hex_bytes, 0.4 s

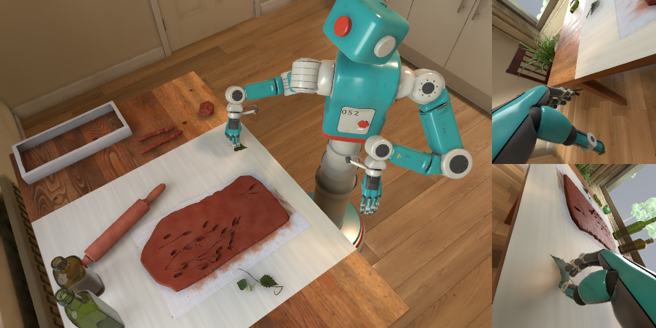R -86 952 795, -1 100 -6, -13 -6 -99, 12, tips 10 21 81, 16 43 82, 4 43 82, -6 27 40, -14 27 36. L 284 907 525, 0 100 0, 20 0 98, 63, tips 10 8 81, 14 -69 82, 3 -70 83, -8 -70 80, -19 -69 68. Camera 965, -5 80 59, 100 6 0

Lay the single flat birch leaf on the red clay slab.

8037E87FF7587F0801B198027AE81480182A80580081F80C8017F08228007F381B800800800800800800000800800800800800800800800800800800800800800800
